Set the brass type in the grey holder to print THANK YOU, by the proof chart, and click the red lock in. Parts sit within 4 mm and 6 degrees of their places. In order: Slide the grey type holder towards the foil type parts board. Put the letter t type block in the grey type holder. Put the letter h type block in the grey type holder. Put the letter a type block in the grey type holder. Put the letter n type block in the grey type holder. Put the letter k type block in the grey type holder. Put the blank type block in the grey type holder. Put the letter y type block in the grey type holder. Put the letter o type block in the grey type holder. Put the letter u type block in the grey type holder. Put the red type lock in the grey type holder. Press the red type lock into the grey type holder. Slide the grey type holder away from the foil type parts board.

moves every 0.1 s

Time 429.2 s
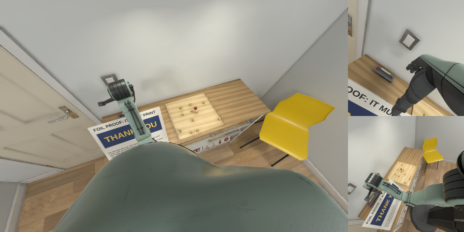C558 R437643354500600500466500594115t519487648i527625649m505626650r484626645e476655282

hold
B498500496
B494500486
B489500473
R502499499 B485501460
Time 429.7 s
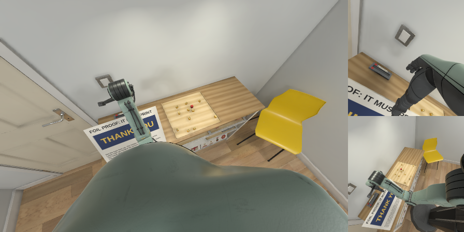C558 R437643354500600500466500594115t519487648i527625649m505626650r484626645e475655282

B481501451
R502499500 B478501446
B477501445
B478501445
B480501450
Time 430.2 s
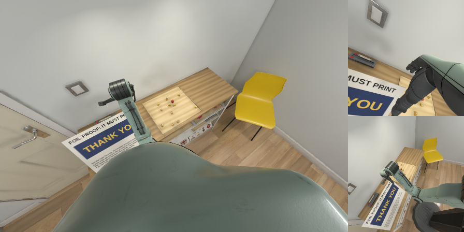C558 R437643354500600500465500594115t519487648i527625649m505626650r484626645e474655283

B484501459
B488501470
B493500483
R498501500 B498500494
B500500496
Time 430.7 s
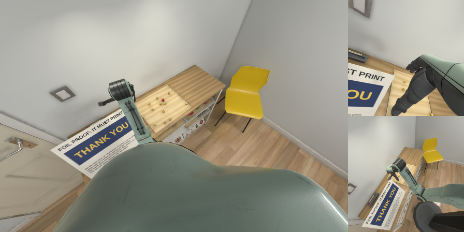C558 R437643354500600500465500594115t519487648i527625649m505626650r484626645e476655283

B500500492
R500500500 B500500486
B500500480
R501499500 B500500475
B500500470
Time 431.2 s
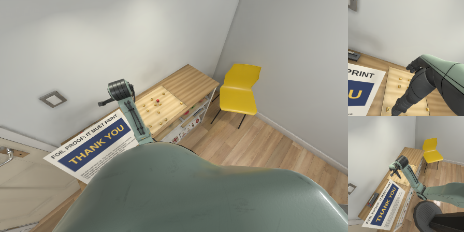C558 R437643354500600500466500594115t519487648i527625649m505626650r484626645e475655282

B500500466
B500500462
R501500500 B500500457
B500500453
B500500450
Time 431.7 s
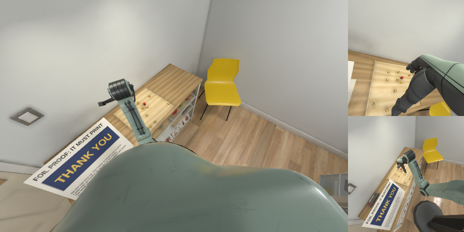C558 R437643354500600500466500594115t519487648i527625649m505626650r484626645e475655282

B500500446
B500500443
R501500500 B500500440
B500500438
B500500436
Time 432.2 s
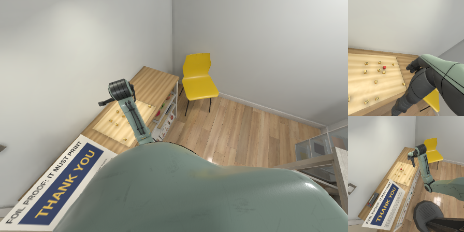C558 R437643354500600500466500594115t519487648i527625649m505626650r484626645e475655282

B500500434
B500500433
B500500432
B500500431
B500500431
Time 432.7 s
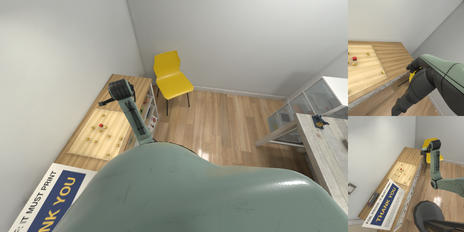C558 R437643354500600500466500594115t519487648i527625649m505626650r484626645e475655282

B500500432
B500500433
B500500433
B500500435
B500500436
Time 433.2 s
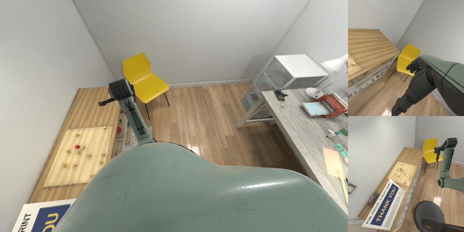C558 R437643354500600500465500594115t519487648i527625649m505626650r484626645e475655282

B500500439
B500500441
B500500444
B500500448
B500500452
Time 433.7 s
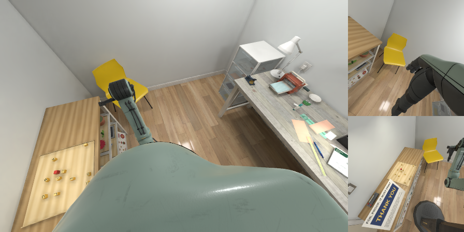C558 R437643354500600500465500594115t519487648i527625649m505626650r484626645e475655282

B500500455
B500500459
B500500463
R499500500 B500500468
B500500473
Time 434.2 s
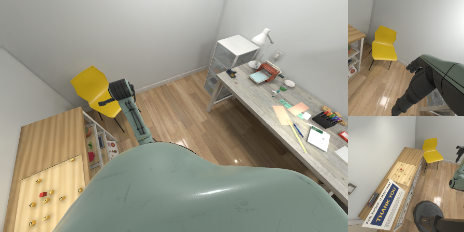C558 R437643354500600500466500594115t519487648i527625649m505626650r484626645e476655282

B500500477
B500500482
R499500499 B500500488
B500500493
B501500498
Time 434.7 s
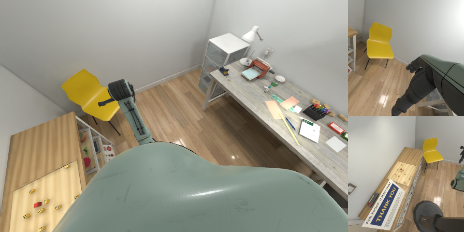C558 R437643354500600500466500594115t519487648i527625649m505626650r484626645e476655282

B506500503
B513500507
B521501511
R499501503 B530501516
B537501518
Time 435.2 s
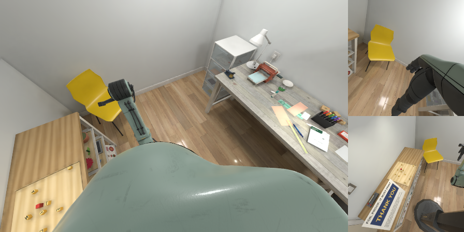C558 R437643354500600500466500594115t519487648i527625649m505626650r484626645e477655281

B543501520
R499501501 B548501523
B553502526
B557502528
B559502528
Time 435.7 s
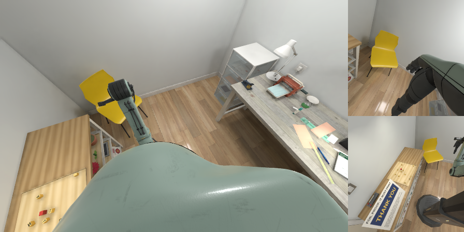C558 R437643354500600500466500594115t519487648i527625649m505626650r484626645e478655280

B560502529
B561502530
B560502529
B557502528
B554501526
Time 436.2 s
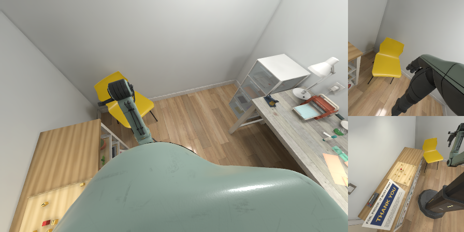C558 R437643354500600500466500594115t519487648i527625649m505626650r484626645e478655279

B550501524
B545501523
B539501520
B532501515
B524501512
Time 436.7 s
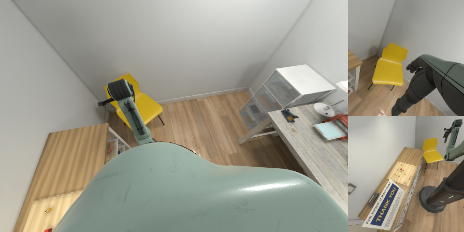C558 R437643354500600500466500594115t519487648i527625649m505626650r484626645e477655281

B516500507
B508500503
B502500504
B500500508
B500500513
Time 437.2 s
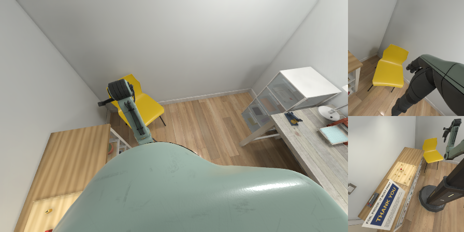C558 R437643354500600500465500594115t519487648i527625649m505626650r484626645e476655283

B500500517
B501500521
B501500526
B501500530
B501500535
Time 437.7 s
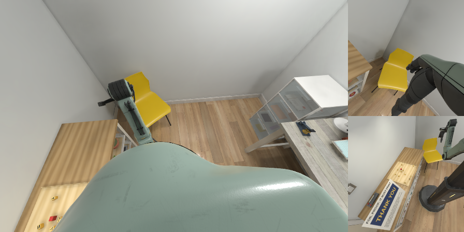C558 R437643354500600500466500594115t519487648i527625649m505626650r484626645e477655283

R499499499 B501500539
B501500542
B502500546
B502500550
B502500553
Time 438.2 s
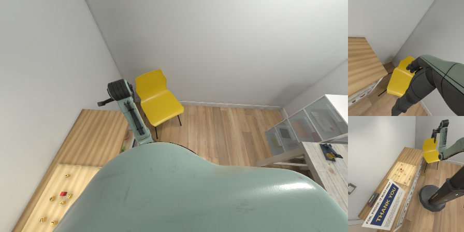C558 R437643354500600500466500594115t519487648i527625649m505626650r484626645e477655283

B502501556
B502501559
B502501561
B502501563
B503501565
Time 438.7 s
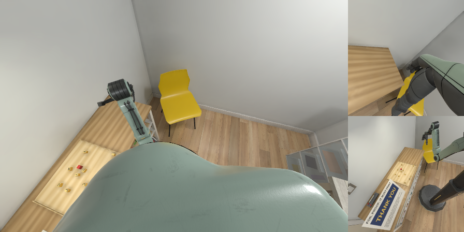C558 R437643354500600500466500594115t519487648i527625649m505626650r484626645e477655283

B503501567
R499500500 B502501568
B502501569
R500500499 B502501569
B502501569
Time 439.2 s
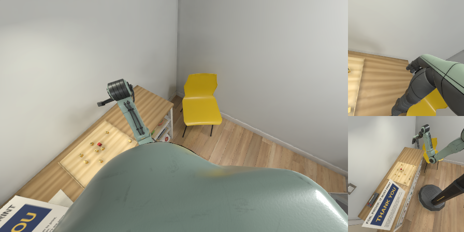C558 R437643354500600500466500594115t519487648i527625649m505626650r484626645e477655283

B502501569
B502501568
B502501566
B502501565
B502501563
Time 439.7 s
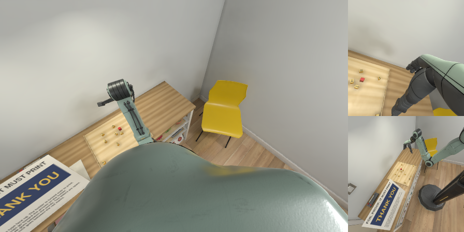C558 R437643354500600500466500594115t519487648i527625649m505626650r484626645e477655283

B502501561
B502501558
B501501556
B501501553
B501501550
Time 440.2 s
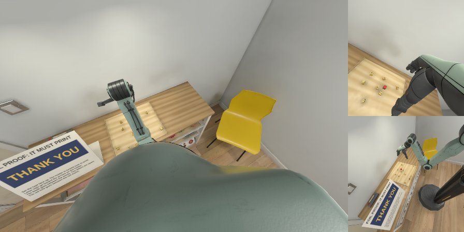C558 R437643354500600500466500594115t519487648i527625649m505626650r484626645e477655283

B501501546
R501500500 B501501542
B501501538
B501501534
B501501529
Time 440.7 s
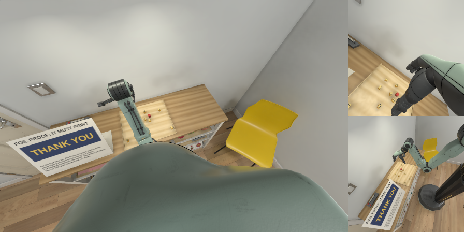C558 R437643354500600500466500594115t519487648i527625649m505626650r484626645e477655283

B500501524
R501500501 B500501520
B500501516
B500501510
B500501505
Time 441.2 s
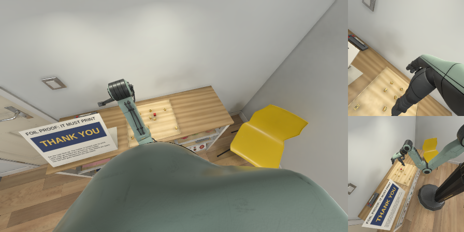C558 R437643354500600500466500594115t519487648i527625649m505626650r484626645e476655282

hold
hold
B500500500
Rm500498500
Ri497500500m500477498r500488501
Ri495500500m501448482r500451492
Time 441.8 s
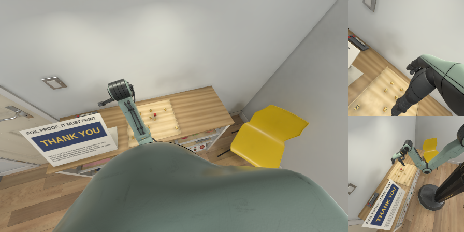C558 R437643354500600500466500594111t519487648i525625649m505609649r484617646e476655282

Ri494500499m502437455r501431465
Ri495500499m502456451r503443438
Rm502482466r502475447
hold
Rm500499493r501500492
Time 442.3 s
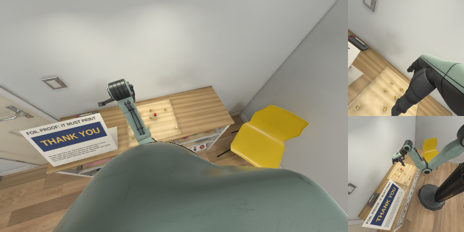C558 R437643354500600500466500594080t520487647i520620650m508552594r487549581e476655282

Rm500500495
R500502500r500500499
R500507500e500507500
R500514500e499515501
R500521500e500521500
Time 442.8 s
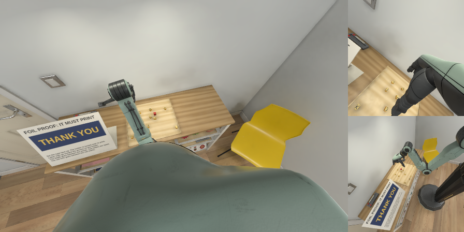C558 R437643354500600500466500594080t520487647i520620650m508553590r487549580e476654282

R500525500e502523497
R500525500e502522497
R500521500e500520499
R500519500e500520500
R500520500e500520500
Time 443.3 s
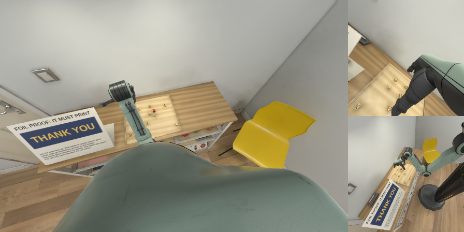C558 R437645354500600500466500594080t520487647i520620650m508553590r487549580e477654281

R500520500e500520500
R500520500e500520500
R500519500e500520501
R500520499e500520500
R500518500e499519501
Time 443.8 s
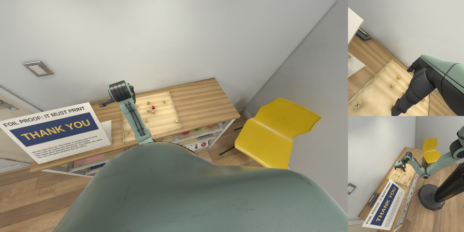C558 R437645354500600500466500594080t520487647i520620650m508553590r487549580e477654281

R500513500e497517505
R500506500e498510504
hold
hold
hold
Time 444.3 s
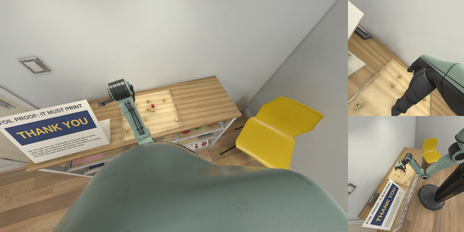C558 R437643354500600500466500594080t520487647i520620650m508553590r487549580e476655283

hold
R491499503t500501500i500501500
R480499506499500502500t500504501i500497500
R471500509498501504500t500507501i500494500
R465503512497501507500t500509501i500491500
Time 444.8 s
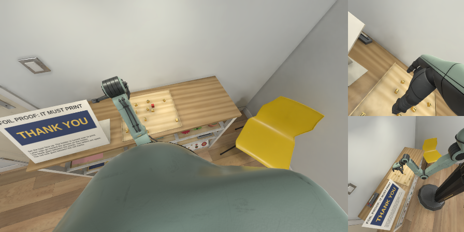C558 R427643357496600498466501594072t520493649i520614650m508553590r487549580e473653285

R459505515497501510500t500510500i500491499
R456508516496501512500t500511500i500490500
R455510516496501513500t500511500i500490500
R455513516495502514500t500511500i500494500
R455514516495502515500t500510500i500495500
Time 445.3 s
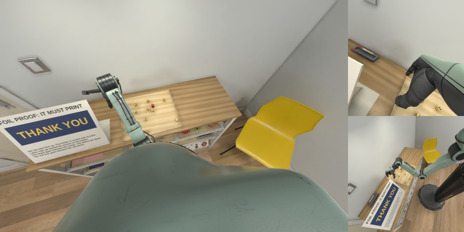C558 R401648366474596489468502595047t520510649i520600650m508553590r487549580e467649289

R456515516496502515500t500504500
R457516516496502515500t500499500i500499500
R457518515496502515500t500507500i501491500m500500498r500500499
R457519514496501514500t500501500i500499500m500500499r499500500
R457519513496501514500t500506500i500496500
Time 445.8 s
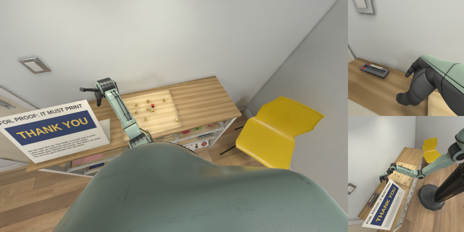C558 R376657374450584481469503595039t520516649i520595650m508553589r486549579e463645292

R460518512497502513500t499498500i499504500m500500501
R463519511497502511500r501500500
R466518510498502510500t500498500
R468518509498502508500
R470518507498501506500
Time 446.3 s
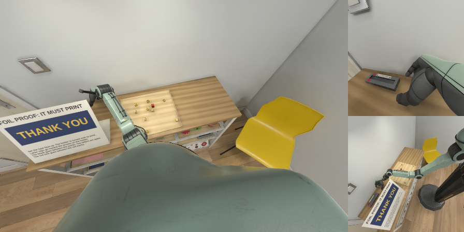C558 R355667379436573477470504595041t519515649i519597650m508553590r487549580e457639296

R472517505499501505500
R477516503
R482514502501501502500
R486511502
R491509500
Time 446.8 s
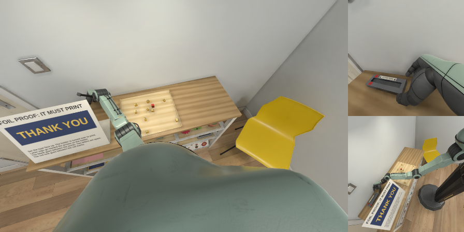C558 R344674381432570477471503596041t519515649i519597650m508553590r487549580e450632300

R496504500
hold
R500499500
hold
R499501500
R496506500502500500500
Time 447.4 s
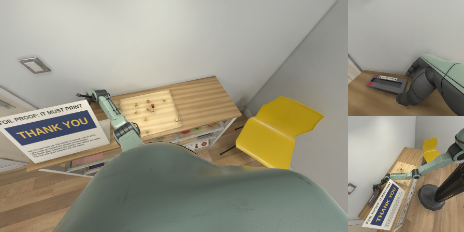C558 R343675381432570477471503596041t519515649i519597650m508553590r487549580e449631300

R493511499504500501500
R493513499
R494511500
R497508500501500500500
R499506499
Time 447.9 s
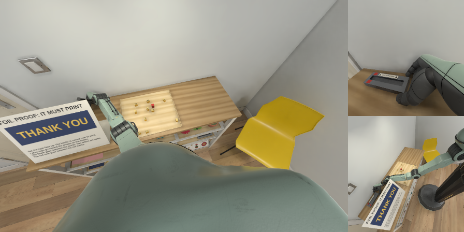C558 R340681380432570480471499596041t519515649i519597650m508553590r487549580e447629300

hold
hold
R500500500
hold
Rt500502500i500498500
